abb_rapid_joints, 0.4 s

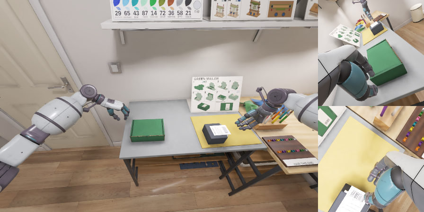R joints 52 79 -52 91 92 -76 97, 574 -556 942, 1 74 -68, 0 -68 -74, 31, tips 21 33 153, 30 84 155, 6 84 154. L joints 58 45 -46 86 98 -73 -62, 690 207 939, 1 -14 -99, -7 99 -14, 25, tips 22 -35 153, 30 -81 155, 6 -81 155. Torso joints 540. Base. Camera 148 -6 1525, 74 -6 -67, -8 -100 0
T_ROB_R: MoveAbsJ [52.3,78.9,-51.8,90.5,91.6,-76.2,97.4], vmax, fine, tool0;
T_ROB_R: g_MoveTo 31.1;
T_ROB_R: Set_thumb [21.5,32.5,153.0];
T_ROB_R: Set_index [30.0,84.0,154.6];
T_ROB_R: Set_middle [5.8,84.0,154.5];
T_ROB_L: MoveAbsJ [57.9,44.7,-45.6,86.3,98.0,-72.8,-62.4], vmax, fine, tool0;
T_ROB_L: g_MoveTo 25.1;
T_ROB_L: Set_thumb [21.9,-35.2,153.3];
T_ROB_L: Set_index [29.7,-80.8,154.6];
T_ROB_L: Set_middle [6.0,-80.7,154.7];
Set_torso [540.3];
Set_base [0.0,0.0,0.0];

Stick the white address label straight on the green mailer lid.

T_ROB_R: MoveAbsJ [53.4,77.6,-55.4,91.5,91.2,-73.0,98.8], vmax, fine, tool0;
T_ROB_R: g_MoveTo 30.6;
T_ROB_R: Set_thumb [21.3,32.7,153.0];
T_ROB_R: Set_index [30.0,83.3,154.5];
T_ROB_L: MoveAbsJ [58.0,44.8,-45.5,86.4,98.0,-72.9,-62.4], vmax, fine, tool0;
T_ROB_L: g_MoveTo 24.9;
T_ROB_L: Set_thumb [21.8,-35.3,153.3];
T_ROB_L: Set_index [29.6,-81.2,154.6];
T_ROB_L: Set_middle [6.0,-80.6,154.8];
